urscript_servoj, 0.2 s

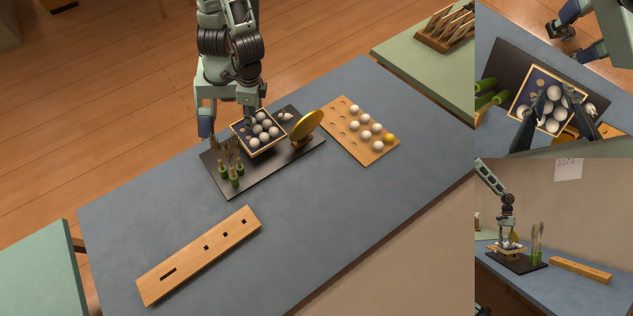R joints 12 -5 36 137 4 48 -57, 288 124 121, -1 0 -100, -98 21 1, 42. Torso joints 275. Base. Camera 793 139 772, -47 -8 -88, -2 100 -8
servoj([0.2089, -0.0958, 0.6276, 2.3873, 0.0771, 0.8423, -0.9969])
rq_move(178)
set_torso([0.275])
set_base([0.000, 0.000, 0.0000])

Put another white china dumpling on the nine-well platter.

servoj([0.2093, -0.0991, 0.6259, 2.3880, 0.0791, 0.8442, -1.0002])
rq_move(163)
